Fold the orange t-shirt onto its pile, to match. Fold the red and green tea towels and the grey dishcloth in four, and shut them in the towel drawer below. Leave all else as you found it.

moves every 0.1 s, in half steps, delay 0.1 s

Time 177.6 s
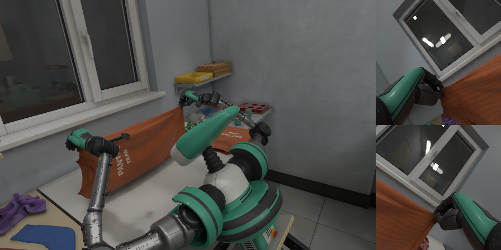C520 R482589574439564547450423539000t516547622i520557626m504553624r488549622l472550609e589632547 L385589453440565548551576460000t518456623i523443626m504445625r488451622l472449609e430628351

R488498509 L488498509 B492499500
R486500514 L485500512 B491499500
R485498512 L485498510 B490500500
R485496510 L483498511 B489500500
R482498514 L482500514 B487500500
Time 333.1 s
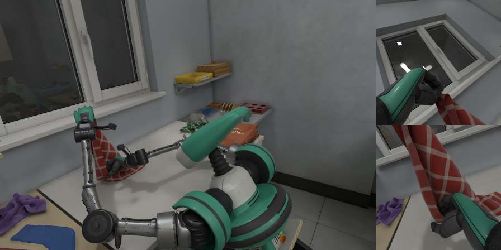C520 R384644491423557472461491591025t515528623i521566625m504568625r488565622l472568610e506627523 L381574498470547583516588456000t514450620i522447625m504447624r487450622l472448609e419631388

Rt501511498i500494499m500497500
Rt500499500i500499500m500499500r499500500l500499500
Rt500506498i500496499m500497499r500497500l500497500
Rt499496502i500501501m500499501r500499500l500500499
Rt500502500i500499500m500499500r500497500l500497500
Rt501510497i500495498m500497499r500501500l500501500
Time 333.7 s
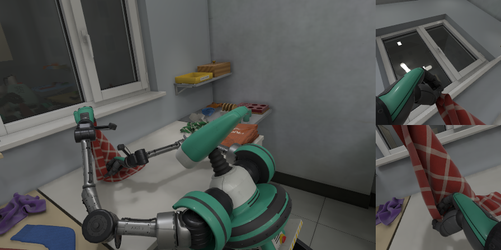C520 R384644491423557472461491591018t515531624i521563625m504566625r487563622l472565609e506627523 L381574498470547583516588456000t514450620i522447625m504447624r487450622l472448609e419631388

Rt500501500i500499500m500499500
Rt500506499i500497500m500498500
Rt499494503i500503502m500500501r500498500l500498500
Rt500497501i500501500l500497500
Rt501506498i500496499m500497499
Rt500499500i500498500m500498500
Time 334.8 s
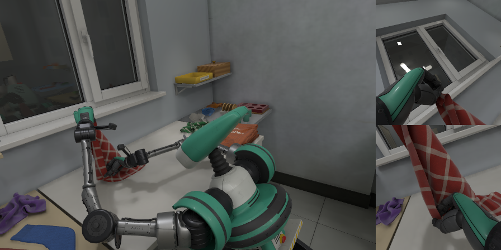C520 R384644491423557472461491591008t515536624i521558625m504559625r487557622l472559609e506627523 L382574498470547583516588456000t514450620i522447625m504447624r487450622l472448609e419631388

Rt499502501i500496500m500496500r500495500l501495500
Rt499500501i500496500m500496500r500494500l501494500
Rt499503500i500494499m500496500r500494500l500494500
Rt500505500m500496500
Ri500494499m500496500
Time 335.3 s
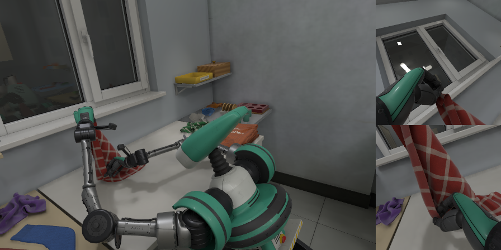C520 R384644491423557472461491591000t515538625i521552626m504553625r487548622l472550610e506627523 L381574498470547583516588456000t514450620i522447625m504447624r487450622l472448609e419631388

Rt500507499m500495500
Rt500503499m500495500
Rt501515495i498491497m500497498
Rt503527489i498485494m501495496
Rt504536483i497481491m501493495
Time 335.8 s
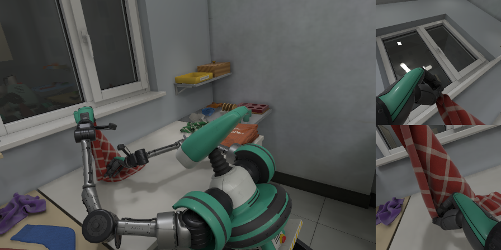C520 R384644491423557472461491591000t514539625i521551626m504549625r487547622l472549610e506627523 L381574498470547583516588456000t514450620i522447625m504447624r487450622l472448609e419631388

Rt505534484
Ri495485493
hold
Ri497483492
hold
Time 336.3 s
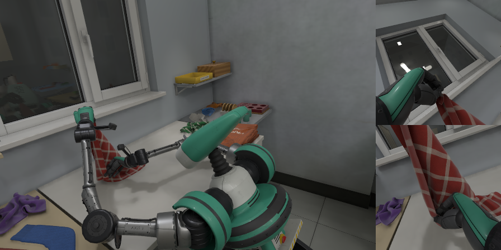C520 R384644491423557472461491591000t513543624i520550626m505551626r487547622l472549610e506627523 L381574498470547583516588456000t514450620i522447625m504447624r487450622l472448609e419631388

Rt506530485
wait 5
R508494505504498500500 L501494497
R518486512507498502500 L502486495
R530472523512498504500 L503478490501498502500
R539462528517496504500 L501472487503496501500
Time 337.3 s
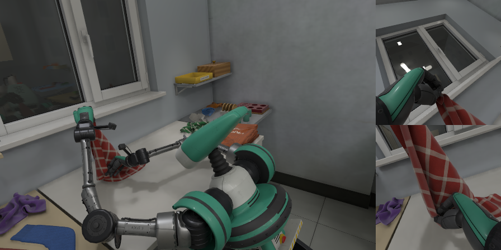C520 R386642493423557473460488591000t513543624i521550626m505551625r487547622l472549610e509626526 L382573497470547583516588456000t514450620i522447625m504447624r487450622l472448609e419630388

R546454531523494504500e545472534 L502468482
R549446533525494503500e549468533 L500466478503496501500
R550442530525494503500e550470530 L501462474
R547438527523494504500e548470524 L502462471503496501500
R543436522524494506500e544472520 L500464468
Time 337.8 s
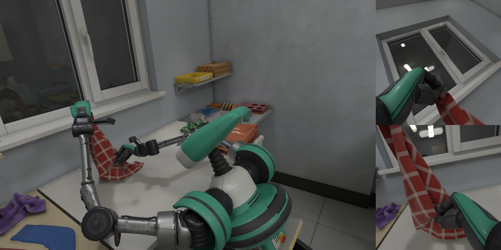C520 R398629501421559482457468584000t513543624i521550626m505551626r487547622l472549610e521619534 L381565492467545583516589458000t514450620i522447625m504447624r487450622l472448609e420626387

R539434519524494506500e545470517 L500464466503496501500
R537432513526494505500e539470513 L498464460
R537428512525496503500e540470508 L498462456501496502500
R537422507524496506500e536470505 L498462451503496501500
R536424505523494504500e536472503 L498466451
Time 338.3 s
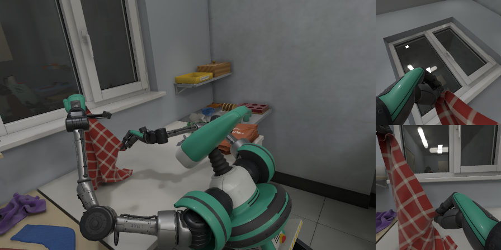C520 R408612506419558491455449573000t513543624i521550626m505551626r487547622l472549610e531611537 L381555482464543583517590460000t514450620i522447625m504447624r487450622l472448609e420623383

R533422502523494504500e534468500 L500466451503496501500
R532424500523494504500 L501472452
R532418499522496507500 L504468454503496501500
R532422499521496505500 L504474455
R529424497521496505500e517490500 L505476457500496500500
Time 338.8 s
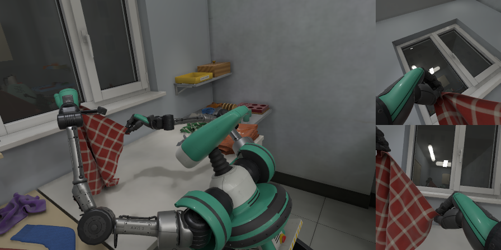C520 R417592506417556499455433559000t513543624i521550625m505551626r487547622l472549610e539604537 L381548470462542582517591462000t514450620i522447625m504447624r487450622l472448609e422620379

R526422496521494505500 L505478457500496500500
R526422494521494505500 L508478458503498501500
R528418494521494505500e506492498 L509480458503498501500
R526420490523496504500e497498499 L512482459503496501500
R522422491524496506500e490500497 L511484462
